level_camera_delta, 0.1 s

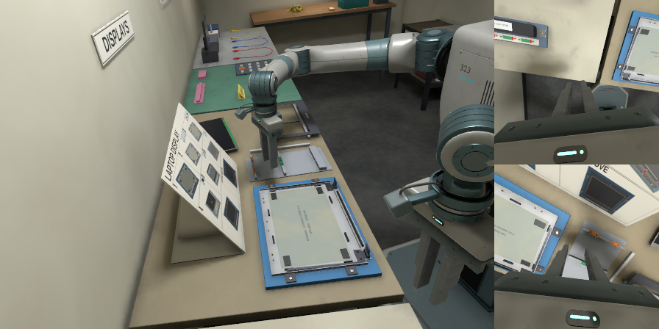R 9 591 916, 0 100 0, -39 0 92, 42. L 231 471 328, 0 100 1, -35 -1 94, 22. Base. Camera 660, -6 55 84, 99 11 0

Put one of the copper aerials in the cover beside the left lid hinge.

R467502516500525501500 L500500500
